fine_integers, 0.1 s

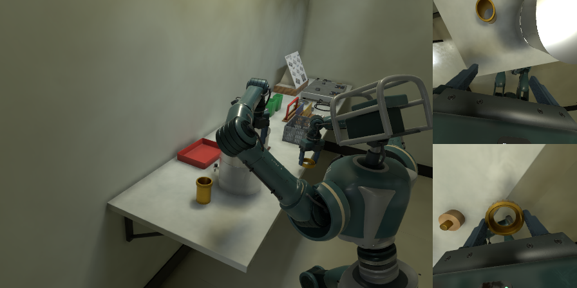R 441 -304 857, -1 1 -100, -28 -96 0, 75. L 380 170 1095, 0 0 -100, 0 -100 0, 110. Base. Camera -334 888 1574, 71 -56 -44, -59 -80 6
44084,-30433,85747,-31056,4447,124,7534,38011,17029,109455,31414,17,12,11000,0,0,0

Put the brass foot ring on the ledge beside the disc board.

49356,-30103,85447,-31097,4427,21,6300,38024,17065,109419,31410,20,-2,11000,-6,8,0
